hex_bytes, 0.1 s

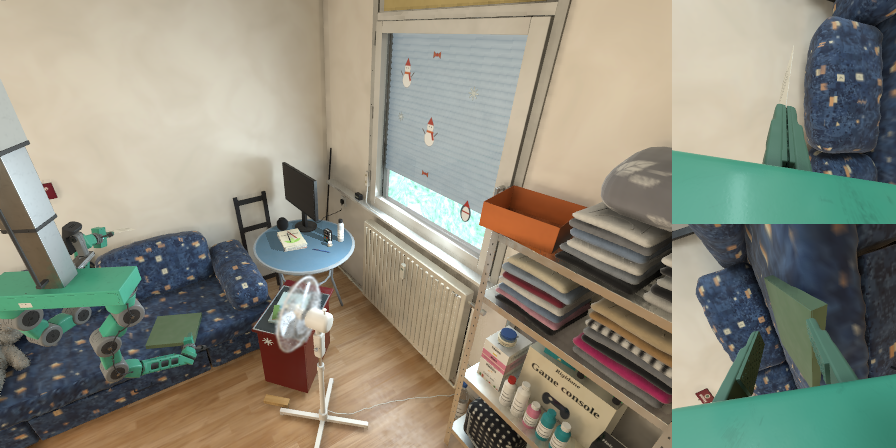R -932 1697 1594, -30 34 89, 10 94 -32, 56. L -1332 1051 1807, 6 31 95, -2 95 -31, 0. Base. Camera 2196, -1 49 87, 100 2 0

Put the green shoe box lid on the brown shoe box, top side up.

7FE85681487B7FF804763800800800800800800FFF800800800
